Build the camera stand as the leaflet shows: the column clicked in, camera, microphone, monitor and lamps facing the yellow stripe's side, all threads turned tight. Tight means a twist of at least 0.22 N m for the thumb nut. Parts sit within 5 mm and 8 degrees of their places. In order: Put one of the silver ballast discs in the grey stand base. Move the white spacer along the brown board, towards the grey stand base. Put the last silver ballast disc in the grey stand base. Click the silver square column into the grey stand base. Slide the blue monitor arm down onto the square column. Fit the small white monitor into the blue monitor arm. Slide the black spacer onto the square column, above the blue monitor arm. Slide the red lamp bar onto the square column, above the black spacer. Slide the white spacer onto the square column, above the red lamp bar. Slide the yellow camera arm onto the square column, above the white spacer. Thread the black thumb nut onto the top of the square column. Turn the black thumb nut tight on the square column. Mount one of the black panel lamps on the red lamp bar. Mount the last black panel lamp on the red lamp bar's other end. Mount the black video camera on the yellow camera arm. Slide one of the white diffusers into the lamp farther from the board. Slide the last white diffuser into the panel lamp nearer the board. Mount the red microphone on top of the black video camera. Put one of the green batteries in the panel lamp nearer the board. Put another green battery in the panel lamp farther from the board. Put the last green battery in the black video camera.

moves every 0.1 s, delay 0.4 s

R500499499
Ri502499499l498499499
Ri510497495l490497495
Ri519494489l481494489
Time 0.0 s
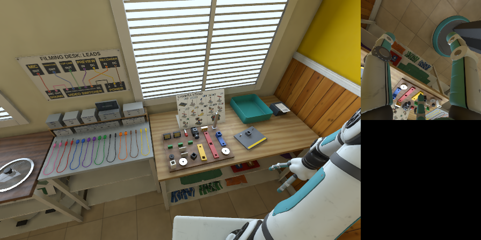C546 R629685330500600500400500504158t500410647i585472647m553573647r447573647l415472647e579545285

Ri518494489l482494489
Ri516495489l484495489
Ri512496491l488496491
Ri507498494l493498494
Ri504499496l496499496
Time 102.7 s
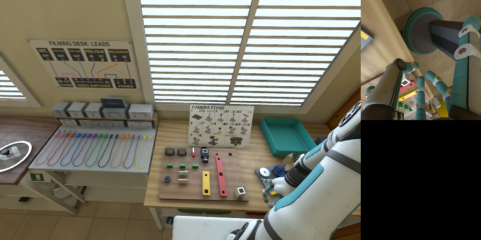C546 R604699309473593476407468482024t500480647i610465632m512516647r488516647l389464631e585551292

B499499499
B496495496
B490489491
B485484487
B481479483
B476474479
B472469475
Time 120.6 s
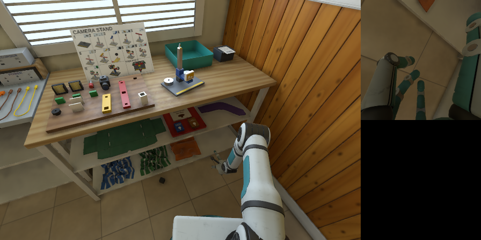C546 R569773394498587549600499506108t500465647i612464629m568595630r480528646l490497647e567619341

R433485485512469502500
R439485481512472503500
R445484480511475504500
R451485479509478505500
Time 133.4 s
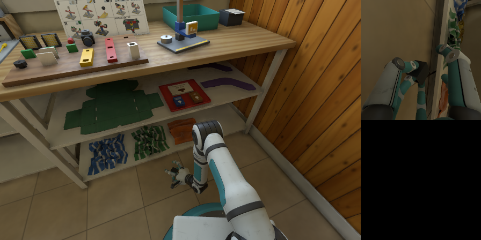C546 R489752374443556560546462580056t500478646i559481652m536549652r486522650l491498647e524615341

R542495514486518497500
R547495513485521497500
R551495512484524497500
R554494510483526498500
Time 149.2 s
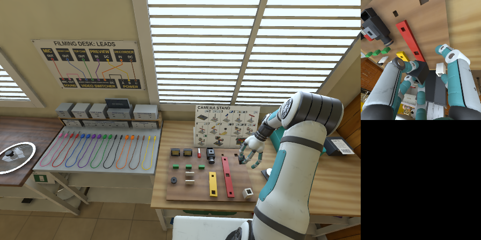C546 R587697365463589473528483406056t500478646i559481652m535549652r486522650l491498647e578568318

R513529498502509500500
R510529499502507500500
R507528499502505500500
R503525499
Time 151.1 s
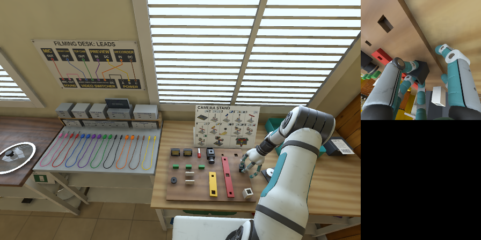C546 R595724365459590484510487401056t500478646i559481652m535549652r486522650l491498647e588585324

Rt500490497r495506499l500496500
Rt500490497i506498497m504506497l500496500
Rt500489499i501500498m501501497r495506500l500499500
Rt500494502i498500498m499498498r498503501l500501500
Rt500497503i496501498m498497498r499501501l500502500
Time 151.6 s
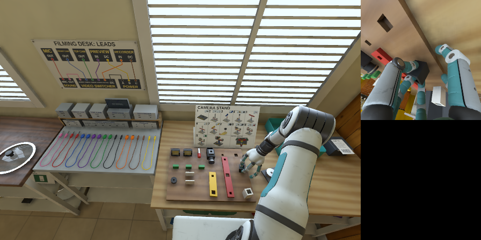C546 R595724365459590484510487401058t500477646i559481651m536549652r486522649l491498647e588585324

Rt500501502m498497499
Rr500500499l500501500
Rr500500499
hold
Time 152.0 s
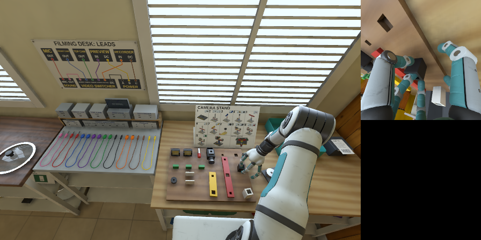C546 R595723365459590484510487401075t500464644i564479648m539554648r481529649l491495647e588585324

hold
R500495499
R500491499
R500489499
R499489499
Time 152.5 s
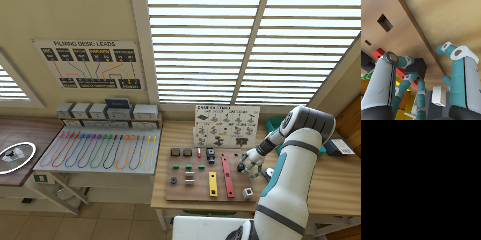C546 R595724365459590484510487401073t500464646i560480647m537550647r480529649l491496647e588585324

R500488499
R500487499r499500499
R500483499
R500478500r498501499
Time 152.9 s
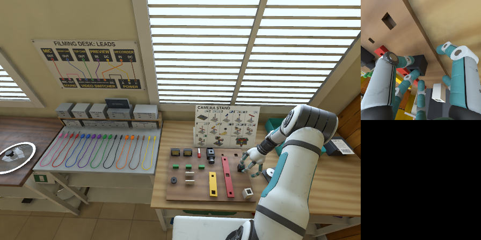C546 R595721365459590484510487401073t500464646i560480647m537550647r480529649l490497647e588583323

R499479499r499501499
R499484499
R500491499
hold
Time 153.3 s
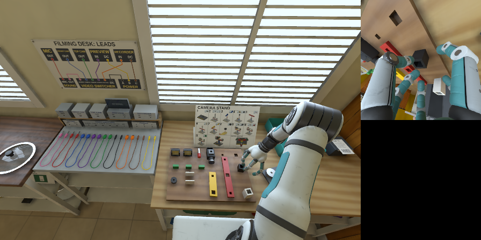C546 R595714365459590484510488401073t500464646i560480647m537550647r480529648l490497647e586578321

hold
hold
R499499499503493500500t500503501i546485488m498497500r501498500l448484508
R498499500507485500500i552483482m496495500l400468485
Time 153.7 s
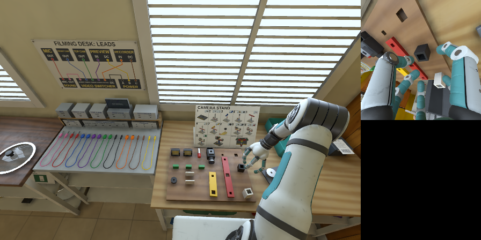C546 R595708365460590484510487401074t500464646i560480647m537550647r479530647l490497647e585574319

R498498500511475500500t500502500i544486482m494492500l404469479
R498498500515467500500m494491500
R497497500517462500500m493490500
R497498499517459500500m493490500
R497498499515457499500m493490500
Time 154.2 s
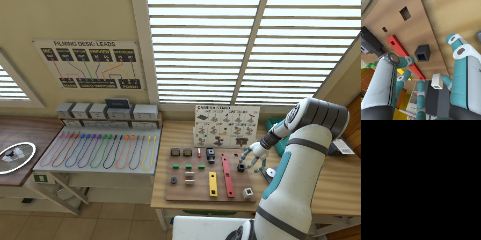C546 R594708365460591484517491402072t500465647i583473646m536549647r479529647l469490654e584573319

R497498500514457499500m493490500
R497498500513457499500t500503499m499498499r502497499
R498497500512456498500t500511496i498501502m496495497r506492496l502501502
R497498499512456497500t500500501i500499500m498498500r500500499l500500499
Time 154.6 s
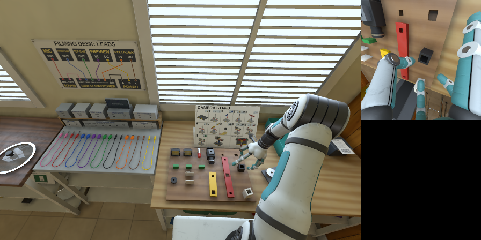C546 R594708365468594487564511424062t500466647i613464629m529539647r480528647l388464630e581569317

R497498500511456497500t500501500i499500500m498497500r501499500l501500500
R497498499510456497500t500494502i501500499m499498501r497504502l499499499
R497498499509456497500i501500499
R498498500508455496500i504499496
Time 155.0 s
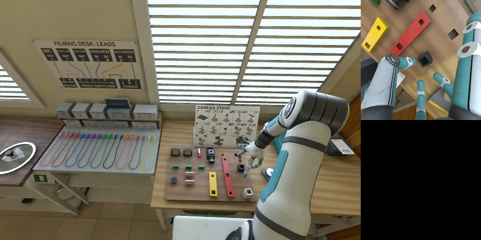C546 R593707366479597489598520491050t500470645i613464629m522530646r482525646l387463629e577566317

R498499500506456496500i503499497
R497502500504460496500
R498505500504466496500i503499497
R499508499503475497500
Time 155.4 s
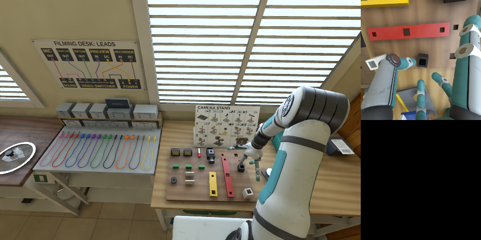C546 R592707366490599494581512557050t500468646i610464632m520527646r481526646l387463629e573562315

R499509499502485498500
R499506499501493499500i502499498
R500501499
hold
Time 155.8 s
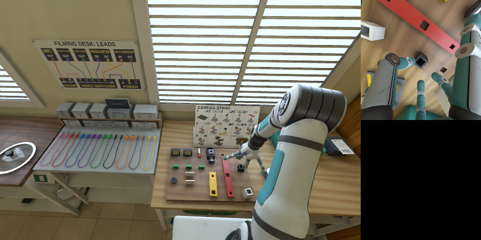C546 R591707367497600498539503592051t500467646i611464631m520527646r481527647l387463629e570561315

hold
R500506499
R500513499
R501519500
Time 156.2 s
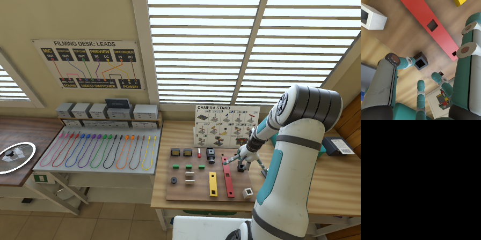C546 R591711367500600500520500598051t500467646i612464630m520527646r481527647l388463629e570562316

R501520500
R501517499
R501511499
R500505499
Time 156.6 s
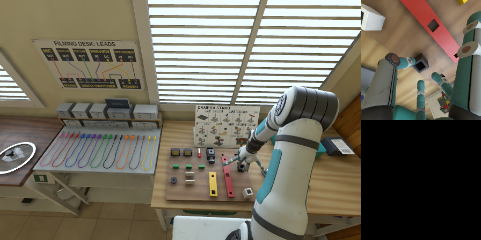C546 R591715366500600500520500598051t500467646i613463629m520527646r481527647l388463629e571564318

hold
hold
hold
Rt500503500m498498500r502497500
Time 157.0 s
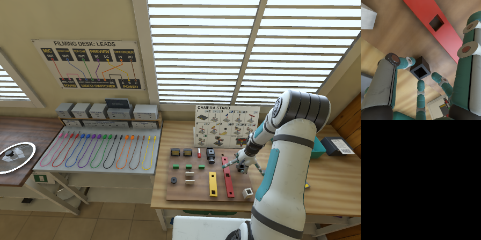C546 R592721367500600500520500598051t500467646i613463629m520527646r481527647l388463629e573569321

Rt500507500m496495500r504494500
Rt500510500m494493500r506492500
Rt500510500m493491500r506491500
Rt500504499i499500501m498497499r503497499
Rt500514492i497501503m493490494r508489493l502501502
Rt500525483i494502505m488483487r513481486l505502505
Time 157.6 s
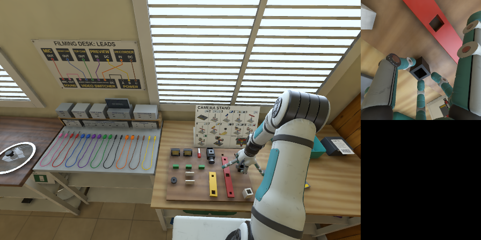C546 R591722367500600500520500598046t500470647i613463629m519525646r482525647l388463629e573569321

Rt500529480i492503507m486479485r515478483l507503506
R501493499m487480486l507503506
R502482499500501500500t500528482i494502505m487479487r513477485l506502505
R508470498500505500500i494502505l506502505
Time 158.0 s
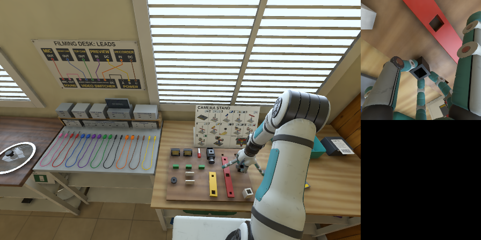C546 R591721367500600500520500598035t500475647i613463629m515521646r486521647l388463630e573569321

R519459497500511500500i494502504r512476485l506502504
R532454496500517500500m488478486l504501502
R543455495499522500500
R548456495499525500500i496501502l504501502
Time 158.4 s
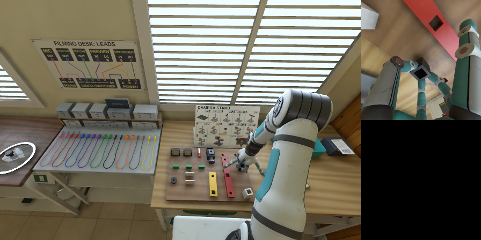C546 R592718366500600500521500598032t500477645i605466636m513520645r488520645l395466636e572567320

R549456495500526500500i495502503l507502504
R549456494500526500500
R549456494500525500500i495501502r512476485l506502503
R549456494500525500500
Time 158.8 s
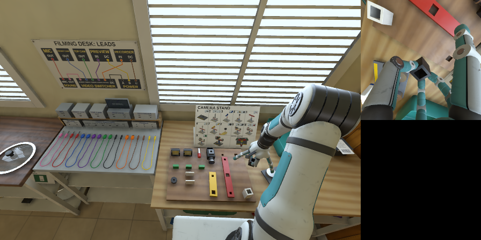C546 R605700365500600500544500590032t500477645i599468640m513520645r487520646l401468640e575557309

R548457494499524499500i497501501m489478486r511475485l503501501
R545460495499522499500i497501501
R540464496500520500500
R532476496500516500500
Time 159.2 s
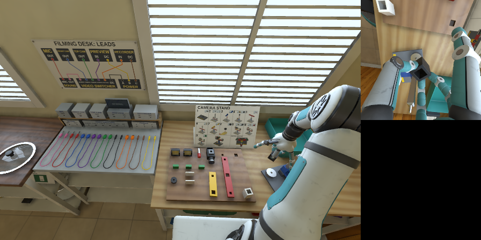C546 R626680363500600500575500566032t500477645i594470643m513520645r487520646l408470644e579553300

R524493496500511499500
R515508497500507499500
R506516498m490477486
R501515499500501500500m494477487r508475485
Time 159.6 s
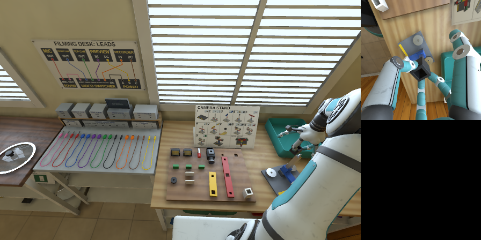C546 R646663361499600500593501537032t500477645i590471645m513520645r487520646l411471645e584553296

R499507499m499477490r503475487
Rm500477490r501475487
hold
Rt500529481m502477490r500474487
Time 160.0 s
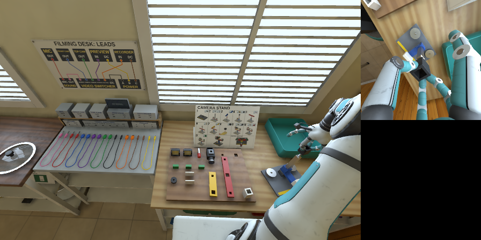C546 R654665360500600499597500525028t500477645i589471645m507520643r492520645l411471645e588556297

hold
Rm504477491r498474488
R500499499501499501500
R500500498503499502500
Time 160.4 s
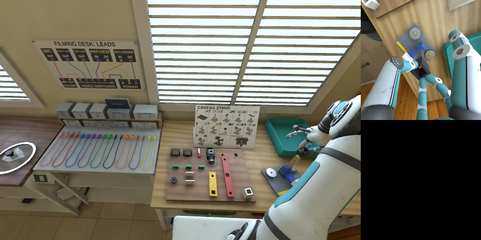C546 R654667360500600499597500525028t500476646i589471645m508519644r492519644l411471645e589557298

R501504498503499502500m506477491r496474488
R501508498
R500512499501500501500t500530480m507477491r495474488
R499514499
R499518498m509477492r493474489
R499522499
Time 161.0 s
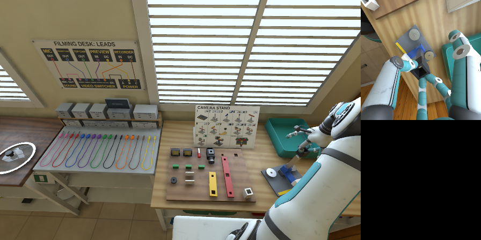C546 R654668360497600502596502526028t500475646i589471645m508519644r492519644l411471645e590557297

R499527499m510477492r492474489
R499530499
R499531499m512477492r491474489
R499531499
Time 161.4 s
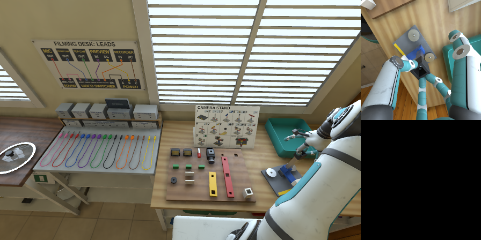C546 R654673360496600503596503526028t500475646i589471645m508519644r491518644l411471645e592560299

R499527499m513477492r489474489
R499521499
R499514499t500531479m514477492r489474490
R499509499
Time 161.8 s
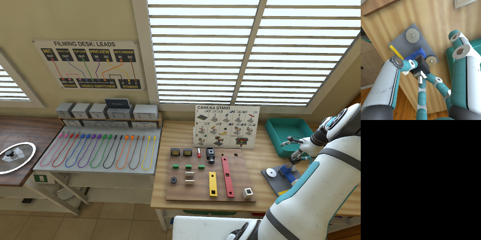C546 R654688360496600503596503526028t500475646i589471645m509518644r491518644l411471645e596566302

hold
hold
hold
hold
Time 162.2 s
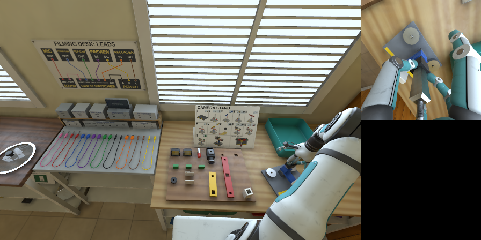C546 R654698360496600503596503526028t500475646i589471645m509518644r491518644l411471645e598571305

hold
R498499499
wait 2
R498498499t500518491m504489497r497487496
R498497499t500499500m500499500r500499500
Rm501500500r499500500
Rm501500500r499500500
Rt500500499m502500500r498500500
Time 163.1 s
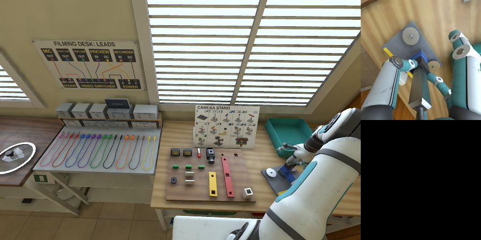C546 R654699360497600503596502526028t500475646i589471645m510518644r491518645l411471645e599571305

R499497499t500499500i502500499m503500500r497500500l498500499
R499490499t500495500i503499499m506503500r495503500l497499499
R499482499t500495500i513496493m508505501r491506500l488496494
R499472499i516495491l487496492
R499465498t500499500i515495490r495504501l487496491
